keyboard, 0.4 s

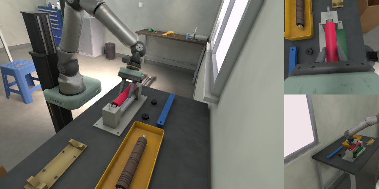R -45 371 580, -21 84 -51, -93 0 37, 37. Camera 1270, 5 53 85, 100 -10 0

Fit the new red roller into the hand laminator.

> d1 f21 w1 k2 j1 x37
